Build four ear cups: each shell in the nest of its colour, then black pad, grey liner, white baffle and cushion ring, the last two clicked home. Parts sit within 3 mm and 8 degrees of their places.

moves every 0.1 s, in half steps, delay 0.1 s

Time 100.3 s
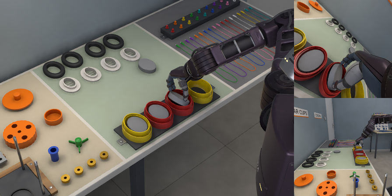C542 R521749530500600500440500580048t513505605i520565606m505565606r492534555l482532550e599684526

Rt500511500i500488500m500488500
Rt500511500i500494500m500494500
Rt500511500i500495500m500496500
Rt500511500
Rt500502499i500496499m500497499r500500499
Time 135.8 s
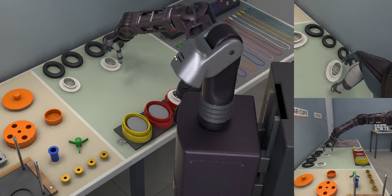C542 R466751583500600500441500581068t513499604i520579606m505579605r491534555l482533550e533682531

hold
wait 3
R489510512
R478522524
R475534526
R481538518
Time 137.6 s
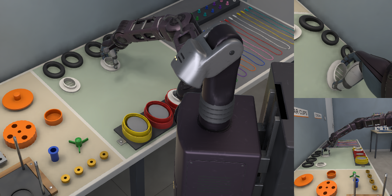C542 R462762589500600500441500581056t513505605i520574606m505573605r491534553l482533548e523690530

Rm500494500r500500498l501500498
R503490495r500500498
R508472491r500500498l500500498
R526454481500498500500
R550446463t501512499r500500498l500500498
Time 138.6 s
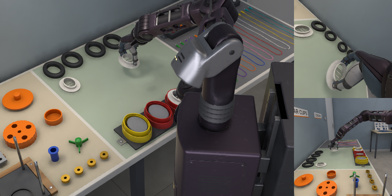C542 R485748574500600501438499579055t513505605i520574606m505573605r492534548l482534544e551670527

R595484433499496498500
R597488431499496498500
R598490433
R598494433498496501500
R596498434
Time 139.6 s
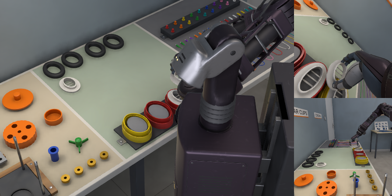C542 R526745547500600500435499576055t513505605i520574606m505573605r492534548l482534544e584658502

hold
hold
hold
hold
B502503500
B508513500
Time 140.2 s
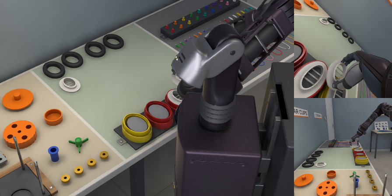C542 R526745547500600500434500576055t513505605i520574606m505573605r492534548l482534544e584657502

B516526500
B523537500
B528543500
B529545501
B527543501
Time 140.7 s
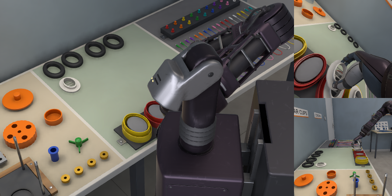C542 R511745527500600500434500575055t513505605i520574606m505573605r492534548l482534544e569657483

Rt499511500r500501499l500501499 B522535500
B515523500
B507510500
hold
hold
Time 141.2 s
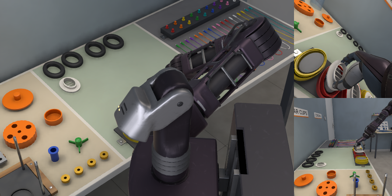C542 R503745517500600500434500575056t512505605i520573606m505573605r492535547l482535543e561657473

hold
hold
Rt501512500r500501500
hold
hold
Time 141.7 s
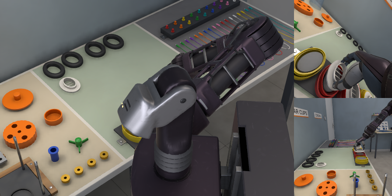C542 R503745517500600500434500575055t512505605i520573606m505573605r492535547l482535543e562657473

R505514496500502500500
R510526494500504500500
R509528495
R503524497
R497518500
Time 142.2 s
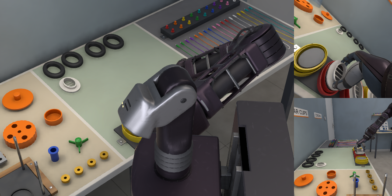C542 R505750517500600500436500577055t512505605i520573606m505573605r492536547l482535543e564663472

R497512500
R499506498
hold
hold
hold
R499508498
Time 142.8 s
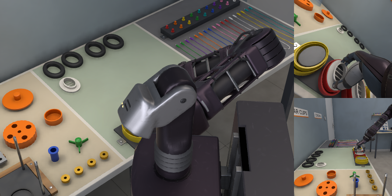C542 R505752517500600500436500577055t512505605i520573606m505573605r492536547l482535543e564665472

R499514498
R499520498t502512499
R499524498
R499526498
Rt501509500i500496500m501496500
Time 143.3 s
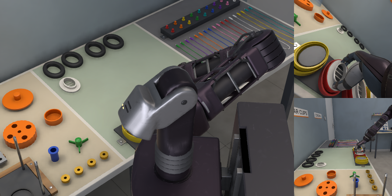C542 R505753517499600501436499577056t512505604i520573605m504573605r492536547l482535543e564666473

R500516500t500503500i500499500m500498500
R499508498t500499500i500501500m500501500
R499502498t500497500i500503500m500503500
R500496497
R500494497
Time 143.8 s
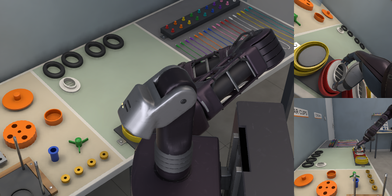C542 R505752517500600500436500577060t512502604i520575605m504575605r492536547l482535543e564665473

hold
Rr500500503l501498502
Rr500499503l500499502
Rt501500501m501501501r500498506l500498505
R490490503t501497501i500503500m501504501r500499503l500499503
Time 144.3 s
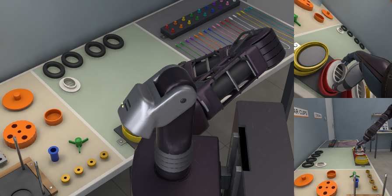C542 R505752517500600500436500577062t512502604i520576605m504576605r492535550l482534544e564665472

R473474512t501497500r500500503
R447470524i500503500r500500502l501499502
R419478537
R399488548r500500502
R392494555l500500501
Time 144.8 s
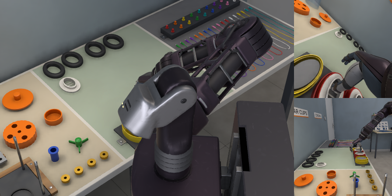C542 R493747523500600500436500577068t513499604i520579605m505580606r492534554l482532549e557661479

R391496553r500500501
R391498550
R392500552l500501501
R392502552
R393506554
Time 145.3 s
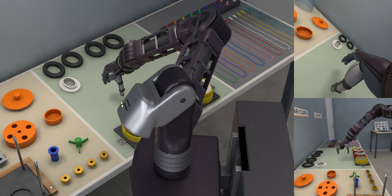C542 R464747538500600499436501577068t513499604i520579605m505580606r492534555l482533550e531668496

R395508552503498500500
R395510552
R393510554
R405512549
R427512538
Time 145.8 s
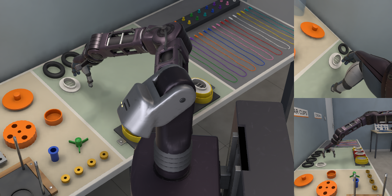C542 R440749550500600499435501576068t513499604i520579605m505580606r492534555l482533550e513680501

R454506523
R479500510
hold
hold
hold
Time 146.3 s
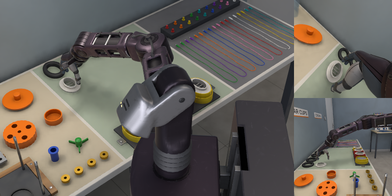C542 R432751554500600500435500576068t513499604i520579605m505580606r492534555l482533550e501688501

R489510512
R479522525
R478534527
R484538519
R492536509
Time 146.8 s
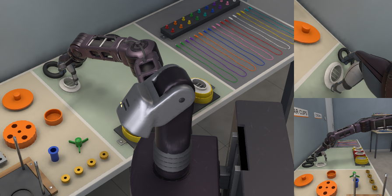C542 R428757559500600500435500576068t513499604i520579605m505580606r492534555l482533550e492694500

R497530503t500507500i500495500m500496500
R499522498
R500514497i500495500m500495500
R502506496t500505500i500495500m500495500
Rt500501500m500495500
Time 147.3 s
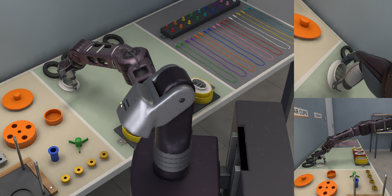C542 R427762560500600500435499576058t513504604i520575605m505576605r492534555l482533550e489697498

Ri500501500
Rt500505500i500499500m500499500
Rt500512500i500497500m500499500r500500499l500500498
Rt500516500i499493500m500496500r500500497
Rl501500498
R502492496i499492500m500493500l501500498
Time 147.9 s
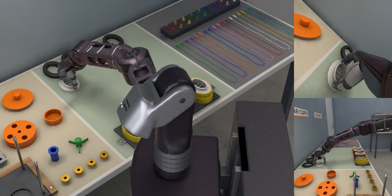C542 R427762560500600500435500576056t512506604i520574605m505575605r492534553l482533549e489697498

R506474492t501513499r500500498
R522456479r500500498l500500498
R543448455
R562450437r499500498l500500498
R574458427
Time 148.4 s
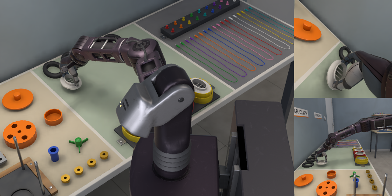C542 R433754555500600501435499576055t512506604i520574605m505574605r492534551l482533546e504686502

R577468424r500500498l500501498e594434496
R578476421e589442488
R579480420e584448481
R582484420r500501499l500501499
R580486422
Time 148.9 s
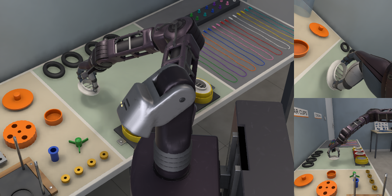C542 R452747536500600501435499576055t512506604i520574605m505574605r492534549l482534544e527671498

R579490420
R579492420
R579494420r499501499
R579496423
R580500422499502498500
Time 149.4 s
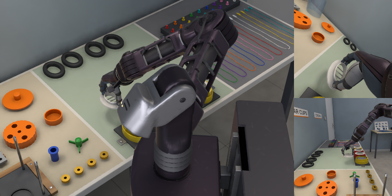C542 R472745517500600501435499576055t512506604i520574605m505574605r492535547l482535543e545663489

R571502429
R556504442e552500459
R534504463e532502473
R514502483e515500487
hold
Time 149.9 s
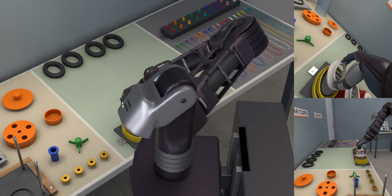C542 R486745504500600501436499577055t512506604i520574605m505574605r491536547l482535543e556662480

hold
hold
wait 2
R497500500
hold
hold
